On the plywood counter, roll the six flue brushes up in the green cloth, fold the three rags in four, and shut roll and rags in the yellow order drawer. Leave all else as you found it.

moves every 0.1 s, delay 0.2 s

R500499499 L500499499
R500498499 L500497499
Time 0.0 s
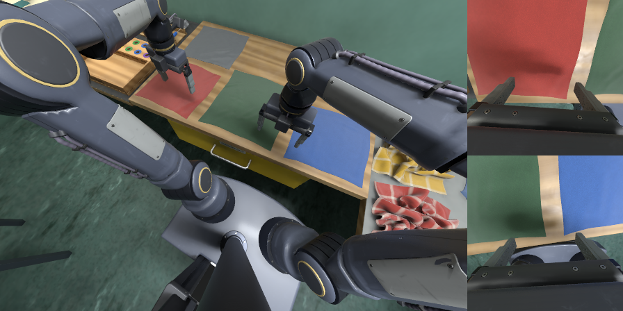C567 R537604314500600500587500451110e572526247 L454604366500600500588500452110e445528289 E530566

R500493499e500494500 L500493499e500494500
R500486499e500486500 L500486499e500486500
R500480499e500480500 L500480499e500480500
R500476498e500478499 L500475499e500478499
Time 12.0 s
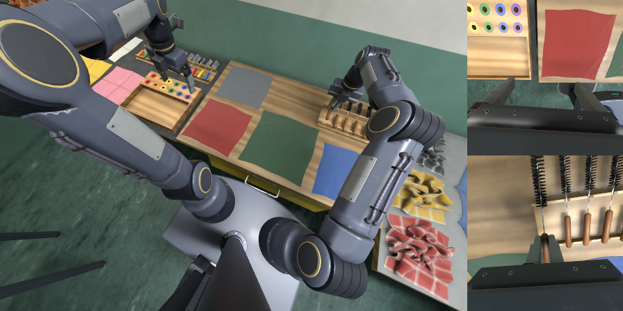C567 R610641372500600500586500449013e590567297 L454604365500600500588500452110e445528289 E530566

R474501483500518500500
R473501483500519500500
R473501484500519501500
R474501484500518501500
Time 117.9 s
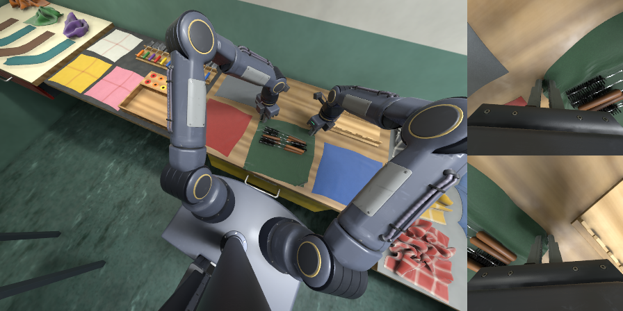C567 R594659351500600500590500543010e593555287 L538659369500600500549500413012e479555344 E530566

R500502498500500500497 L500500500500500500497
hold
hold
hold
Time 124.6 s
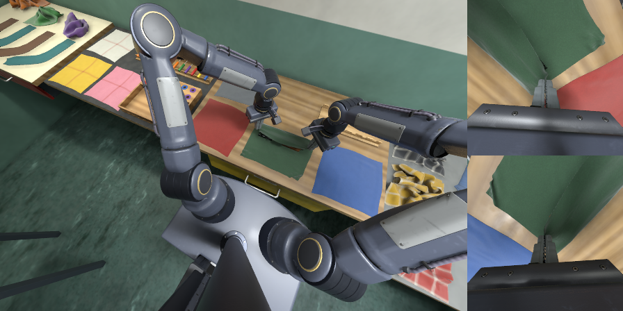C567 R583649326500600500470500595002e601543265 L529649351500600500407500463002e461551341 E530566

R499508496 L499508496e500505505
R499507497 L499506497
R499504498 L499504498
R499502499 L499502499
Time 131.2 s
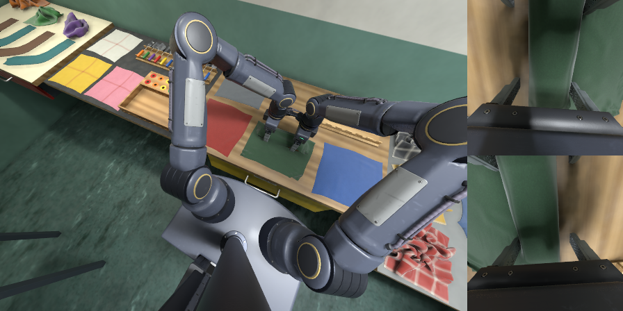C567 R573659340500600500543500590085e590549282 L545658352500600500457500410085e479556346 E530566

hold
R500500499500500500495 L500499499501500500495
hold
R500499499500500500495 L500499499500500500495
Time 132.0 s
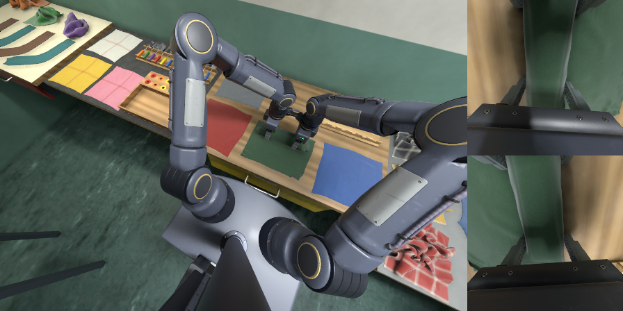C567 R573658340500600500543500590065e591549282 L545658352500600500457500410066e479556346 E530566

L499499499
R500499499501500500495 L499499499500500500495
hold
R500499499500500500495
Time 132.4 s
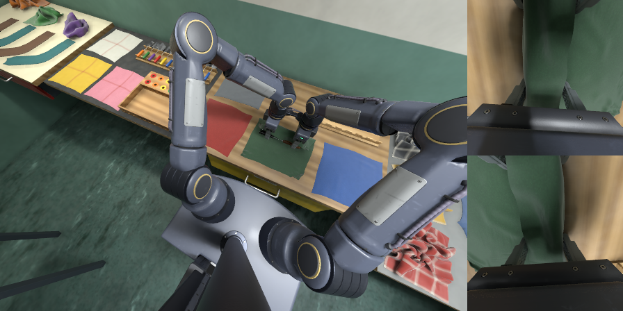C567 R572659340500600500543500590055e591549282 L545658352500600500457500410056e479556346 E530566

L500500499500500500497
R499500499500500500497
L500499499
hold
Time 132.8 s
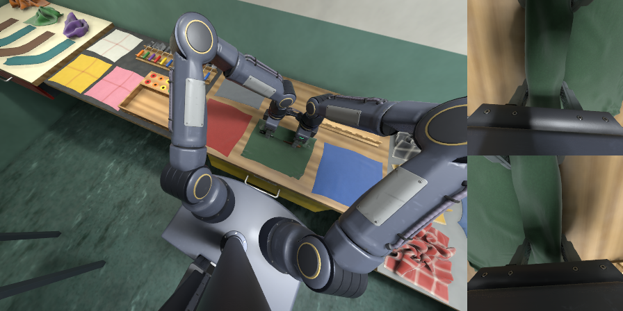C567 R573659340500600500543500590047e591549282 L545659352500600500457500410053e479556346 E530566

hold
hold
hold
hold
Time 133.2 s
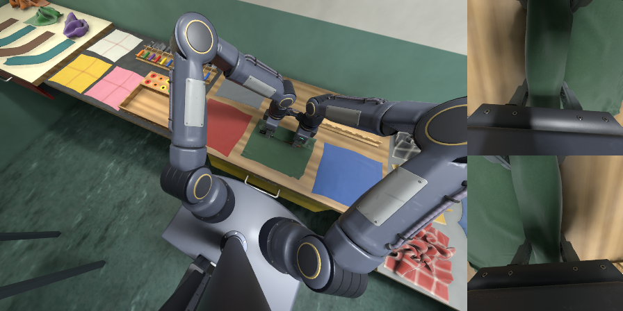C567 R572659340500600500543500590047e590549282 L545658352500600500457500410053e479556346 E530566

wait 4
R500499499500500500517 L500500499500500500516
hold
hold
hold
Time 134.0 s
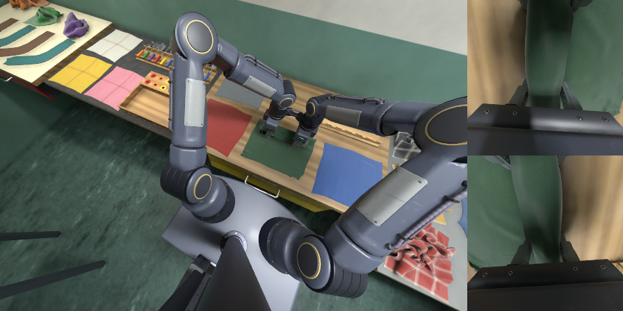C567 R573659340500600500543500590047e591549282 L545659352500600500457500410053e479556346 E530566

hold
hold
hold
hold
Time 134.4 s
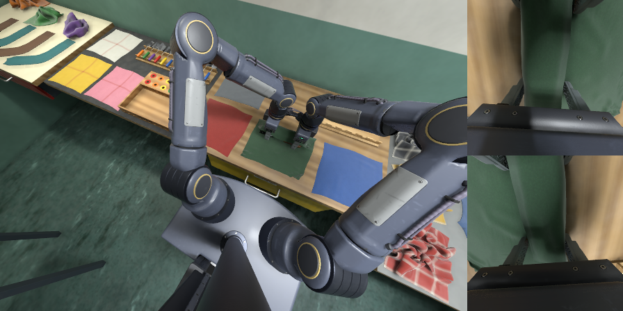C567 R573659340500600500543500590064e591549282 L545659352500600500457500410069e480556346 E530566

hold
hold
hold
hold
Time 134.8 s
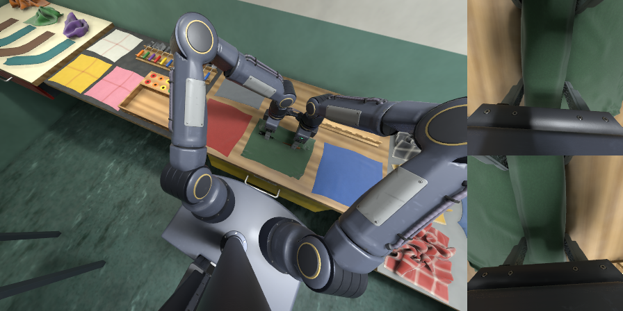C567 R573659340500600500543500590064e591549282 L545659352500600500457500410069e480556346 E530566

R500500500500500500520 L499499499500500500520
hold
R500499499
hold
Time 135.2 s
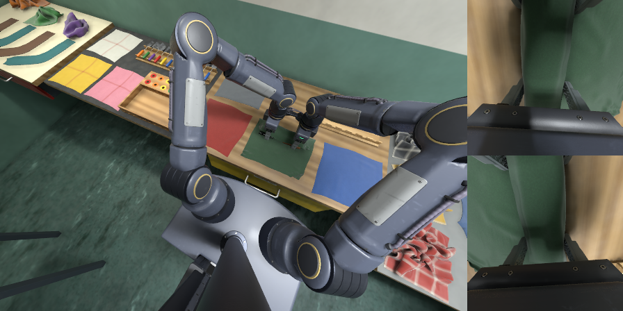C567 R573659340500600500543500590064e591550282 L545659352500600500457500410074e479556346 E530566

hold
hold
hold
hold
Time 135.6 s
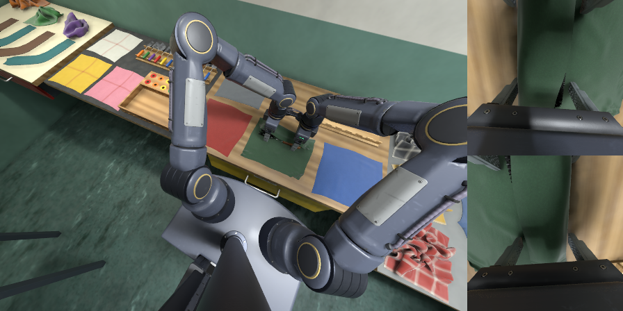C567 R573658340500600500543500590084e591549282 L545659352500600500457500410089e479556346 E530566

hold
hold
hold
hold
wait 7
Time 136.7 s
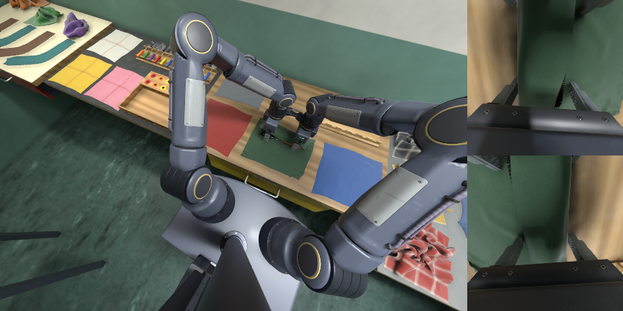C567 R573659340500600500543500590084e591549282 L545659352500600500457500410089e479556346 E530566

hold
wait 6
R500497499 L500497499
R500494499 L500493499
R499489499 L500489499
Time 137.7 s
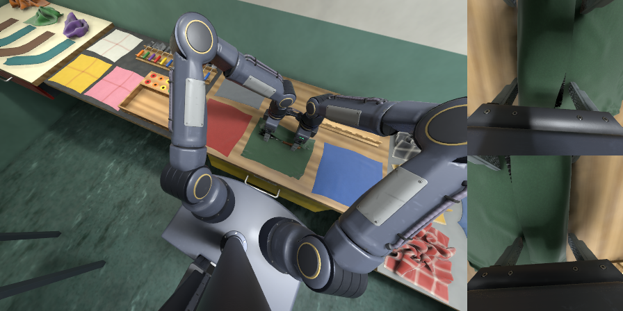C567 R573658340500600500543500590084e591549282 L545658352500600499457500410089e479556346 E530566

R499485499 L500485500
R500481500 L500481499
R500478499 L499478498
R499478493500497500500 L495477495501503500500
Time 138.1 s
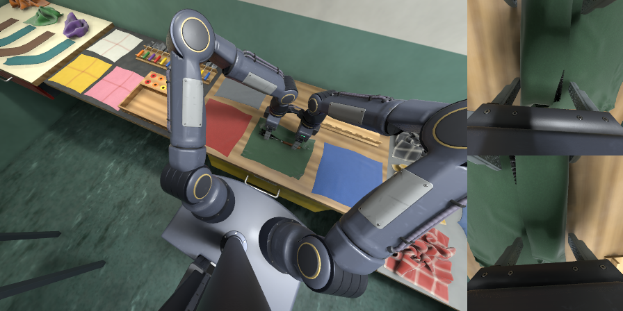C567 R573652340500600500543500590084e591547279 L545652352500600499457500410089e478554344 E530566

R498480485500493500500 L490480491500507500500
R497487476500489500500 L484487485500512500500
R497495471500485500500 L479495480500515500500
R497499469500484500500 L478498478500516500500
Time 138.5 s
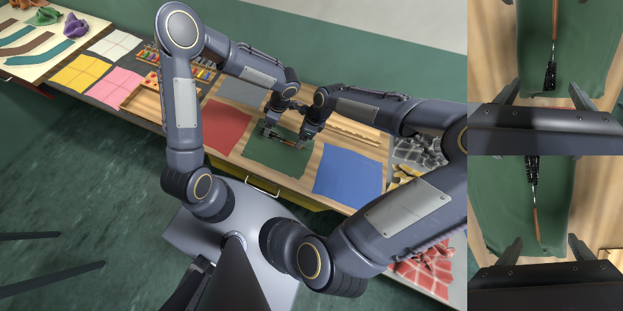C567 R572645334500600500534500594084e591542272 L541645349500600500448500414089e472549340 E530566

R497500469500485500500 L478499479500515500500e482494494
R496500472500486500500 L481499481500513500500e485496495
R497500477500488500500 L484499485500511500500e488496494
R499499487 L491499492500507500500
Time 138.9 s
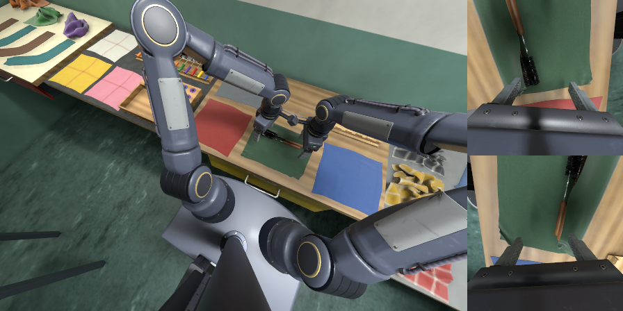C567 R571645322500600500513500599084e593539264 L532645340501600500431500428089e465546336 E530566

R500499495500498500500
L500500499
L500500499
R499500498500499500495 L499500498500500500495
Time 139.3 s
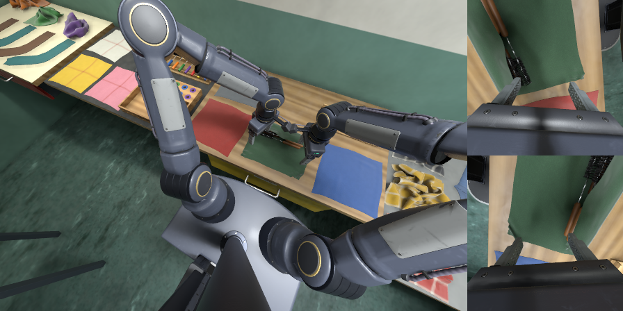C567 R571645319500600500507500600084e594538261 L530644338501600500427500432089e463545335 E530566

R499501493500496500500 L495501495500503500500
R498502488500493500500 L490502491500507500500
R498504482500489500500 L485504486500512500500
R497505479500487500495 L483505483500514500495
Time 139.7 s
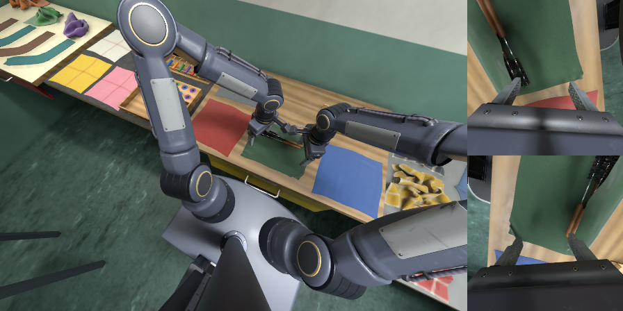C567 R570645317500600500501500600079e594537260 L528645336501600500424500436084e462544334 E530566

R498506477500485500500 L482506482500515500500
R497506477500485500495 L481506481500515500495
R497507477500485500500 L481507482500515500500
R497508479500485500495 L483508483500515500495
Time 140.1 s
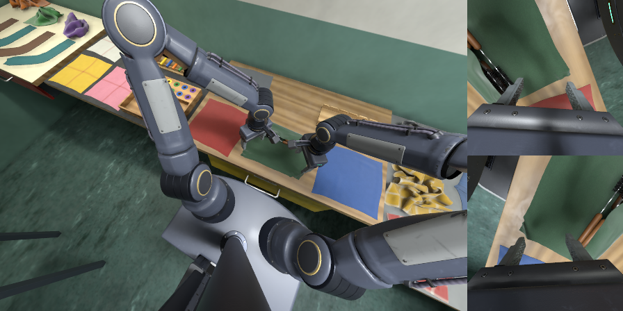C567 R570648308500600500481500598069e595536256 L521648329501600500412500453074e458543331 E530566

R498513484500490500500 L488513488500510501500
R499517491500495500495 L493517493500505500495
R500515496 L497515497500501500500
R500511498500500500495 L499510498500500500495
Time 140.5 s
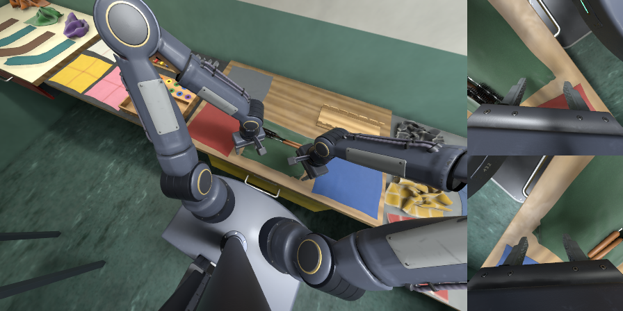C567 R569653302500600500467500594059e596537256 L516653325500600500406500467064e457543332 E530566

hold
R499501499500500500495 L500501499500500500495
hold
R499499499500500500495 L500500500500500500495
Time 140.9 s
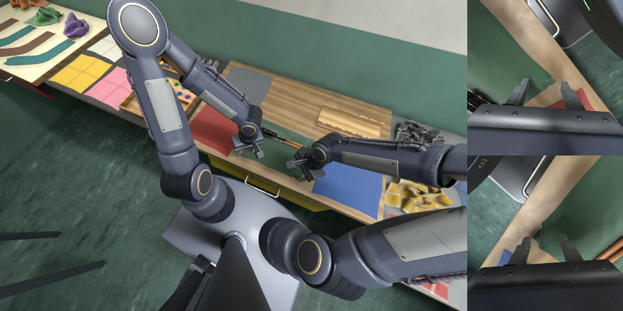C567 R569656301500600500466500594049e596538259 L516656324500600500406500467054e458544334 E530566

hold
R500500499500500500495 L499499499500500500495
hold
R500500500500500500497 L500499499500500500495
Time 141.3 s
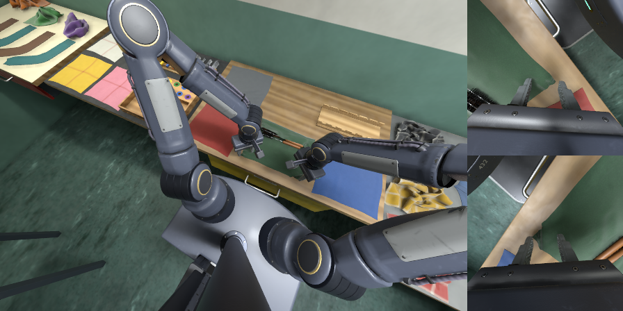C567 R569656301500600500466500594039e596538259 L516656324500600500406500467044e458544334 E530566

hold
R500499499 L500500499500500500495
hold
L499499499500500500495
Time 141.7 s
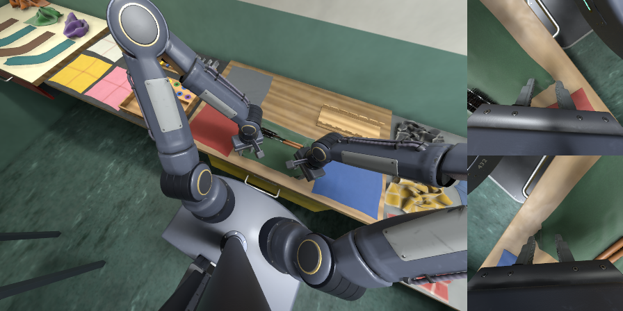C567 R569656301500600500466500594036e596538259 L516656324500600499406500467034e458544334 E530566

hold
R500499500500501500506 L500499501501499500514
R501497503500503500500 L502497503501497500500
R502494506500505500500 L504494506500495500500
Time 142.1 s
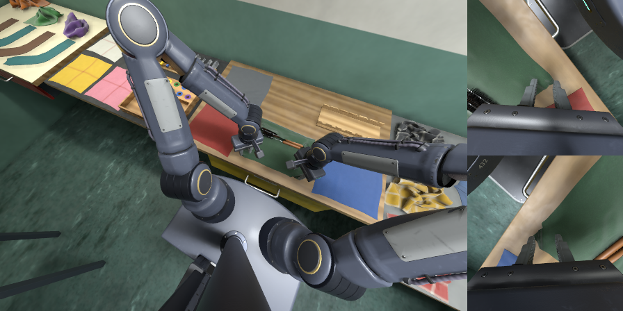C567 R569656301500600500467500594036e596538259 L516656324500600500406500467029e458544334 E530566

R504490509500508499500 L506490510500492500500
R506488512500510499500 L509488515500490500500
R508486517501513500500 L511486520500487500500
R510488519500515500500 L512488523500485500500
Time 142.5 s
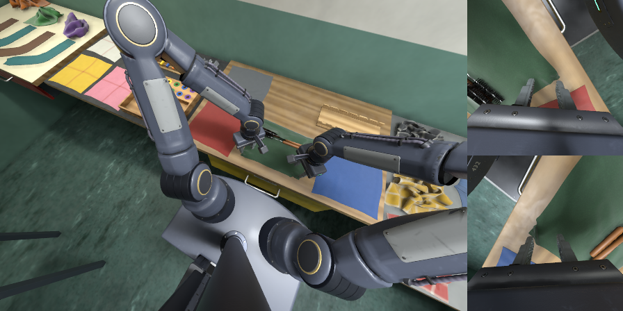C567 R571653305500600500477500597042e596537258 L518652329500600500410500457043e458544333 E530566

R512491520500517500500 L513491524500483500500
R512495520500517500500 L512495524500483500500
R513497521500516500500 L512497524500484500500e506508510
R514498522500517500500 L512499525501483500500e507509511
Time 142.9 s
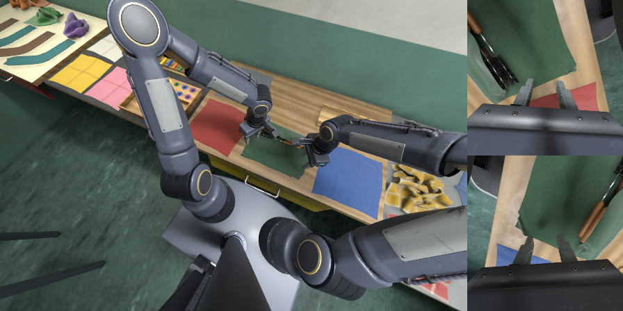C567 R575649314500600500500500600042e596538259 L523649339500600499422500437043e459545334 E530566

R514500522500517500500 L512500526501483500500
R513500521501516500500 L512500525500484500500
R513500519501515499500 L512499523500485500500
R512500518500514499500 L511500520501486500500
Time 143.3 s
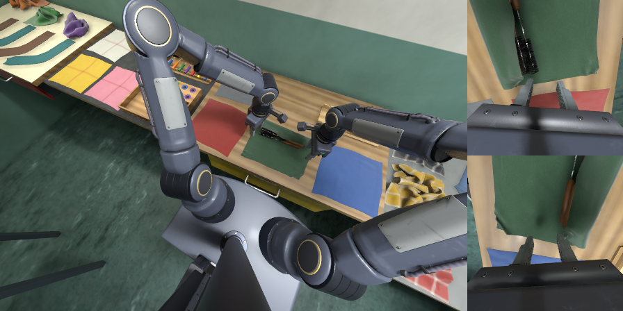C567 R581649323499600500524501597042e596540264 L528648350500600500439500420043e463548338 E530566

R510500515500512500500 L509499517501488500500
R507500510500509500500 L506500513500491500500
R504499506501505500500 L504499508500495499500
R502499504501503500500 L502499505501497499500
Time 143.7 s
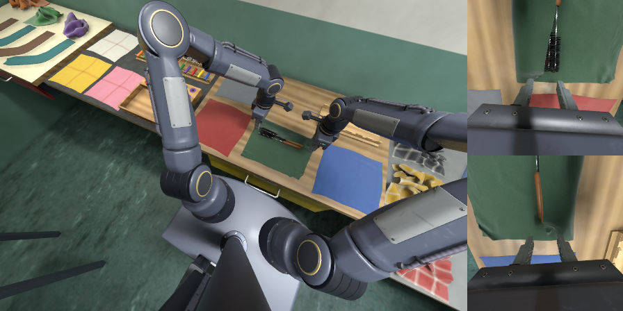C567 R585649330500600499541501591042e596543268 L532648357500600500454499411043e466550341 E530566

hold
hold
L500500499500500500500
hold
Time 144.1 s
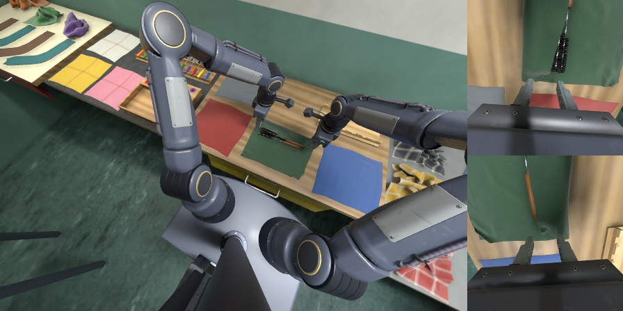C567 R586649331500600500543500590042e596543269 L533649359500600500457500410043e467550341 E530566

R500500499
R500503499 L500502500
R499506499 L501506501
R498509500 L502509503
R498510500 L502511503
R499512500 L501513502
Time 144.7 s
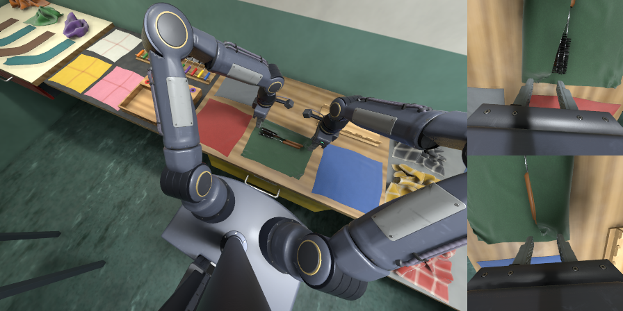C567 R585651331500600500543500590042e596544270 L533651360500600500457500410043e468552342 E530566

R499512499 L501513501
R499512499 L500512500
R500509499 L500509499
R500506499 L500507499
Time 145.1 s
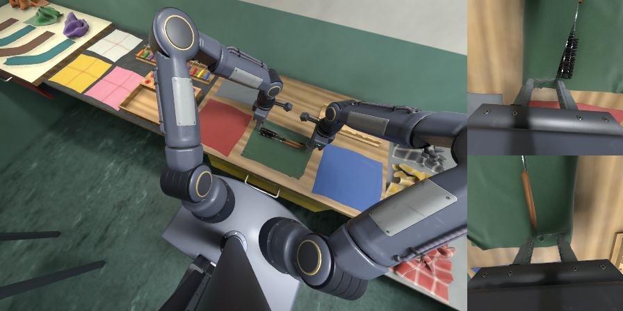C567 R585657331500600500543500590042e597546273 L534656361500600500457500410043e470555345 E530566

R500504499 L500504499
hold
hold
hold
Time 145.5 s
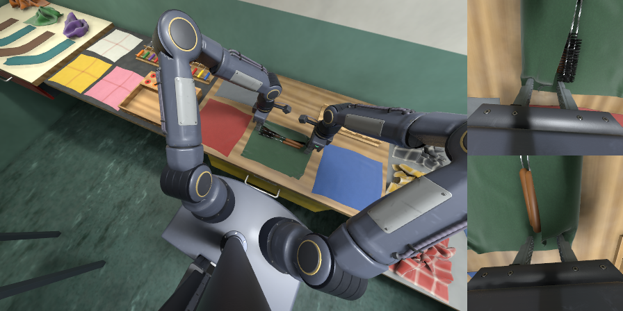C567 R585659331500600500543500590042e597547274 L534659360500600500457500410043e470555345 E530566

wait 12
R500499500500500500496 L500499500500500500496
R501499501 L500499501
R501499502 L501500502
R501500502
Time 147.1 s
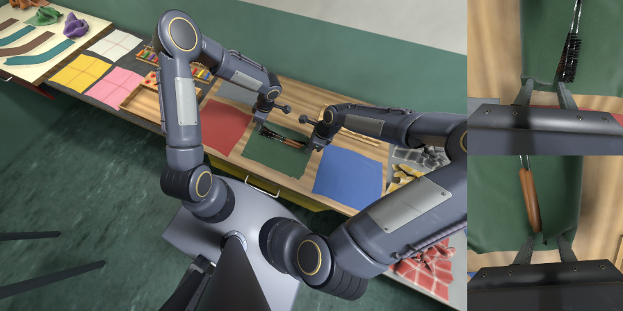C567 R585659331500600500543500590042e597547275 L534658361500600500457500410043e470556346 E530566

R501500502500500500496 L501500501500500500496
R501499501 L501499501
R501499501500500500496 L501499501500500500496
R501499501 L501499501
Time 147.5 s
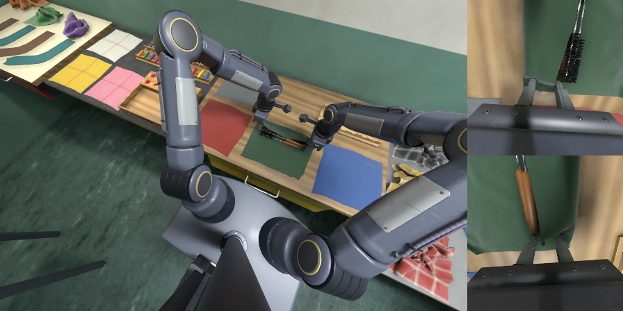C567 R586659333500600500543500590034e597547275 L534659362500600500457500410035e471556346 E530566

R501500501500500500496 L501499502500500500496
R501499502
R501499502500500500496 L500499501500500500496
L500499501
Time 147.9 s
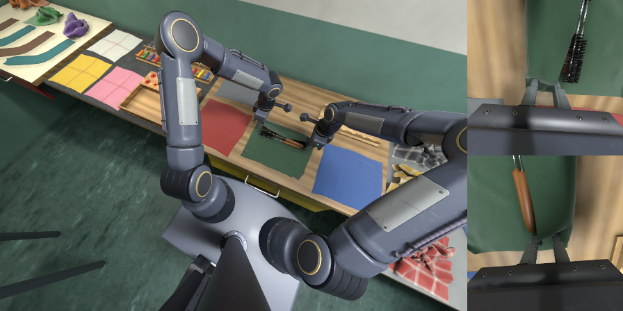C567 R586659333500600500543500590026e597548276 L535659363500600500457500410027e471557346 E530566

R500500500500500500496 L501500501500500500496
hold
R500500500500500500496 L500499499500500500496
L499499499
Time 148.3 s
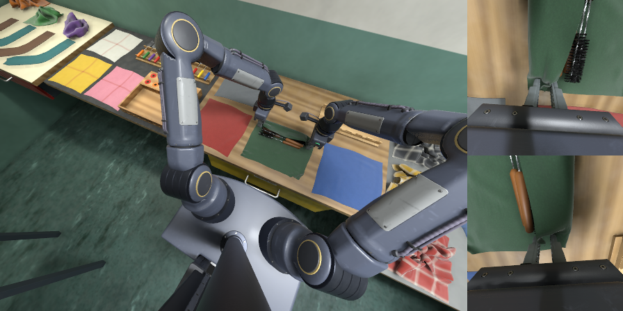C567 R587659334500600500543500590018e597548276 L535659363500600500457500410019e471557347 E530566

R499499499500500500496 L499499499501500500496
hold
R500499499500500500497 L500499499500500500497
hold
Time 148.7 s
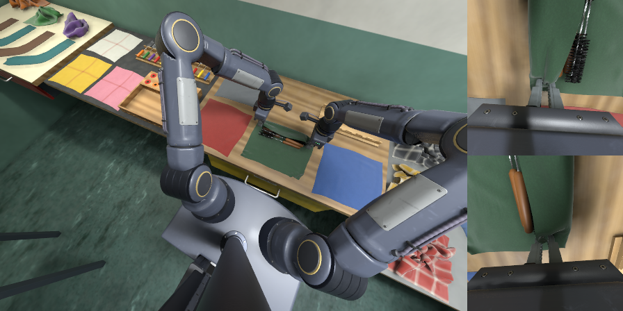C567 R587659334500600500543501590010e597548276 L535659363500600500457500410011e471557346 E530566

R500499499500500500497 L500500499500500500497
hold
hold
hold
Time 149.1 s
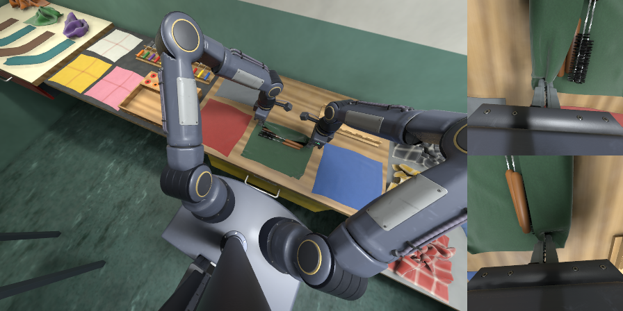C567 R587658334500600499543501590002e597548276 L535658363500600500457500410003e471557346 E530566

hold
L499501499500500500506
hold
hold
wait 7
